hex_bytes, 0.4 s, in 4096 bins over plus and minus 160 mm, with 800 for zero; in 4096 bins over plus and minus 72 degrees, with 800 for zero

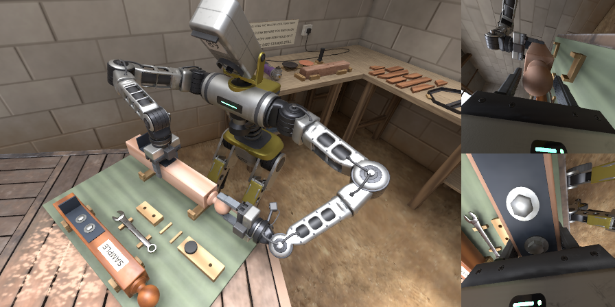R -206 598 589, 0 100 0, 62 0 78, 64. L -8 589 431, -79 0 62, -1 100 -2, 64. Base. Camera 726, 2 66 75, 100 -3 0

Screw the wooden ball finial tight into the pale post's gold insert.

80080080080080080082A8018008018007FF7F4C83800800800
